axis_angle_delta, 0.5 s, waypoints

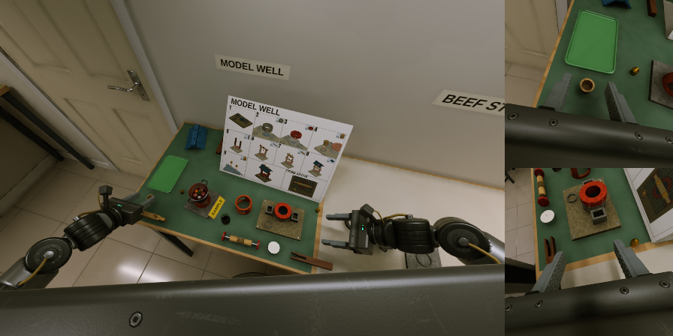R 302 -249 78, 30 69 -66, 92 -39 0, 72. L 453 365 51, 75 -24 -62, -31 -95 0, 51. Base. Camera 120 -4 707, 56 -3 -83, -5 -100 0

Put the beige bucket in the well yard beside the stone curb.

right position: 0.0 0.0 0.0
left position: 1.3 -0.5 -2.9; rotation: 0.12 0.97 -0.23 0.1
base: 0.0 0.0 0.0
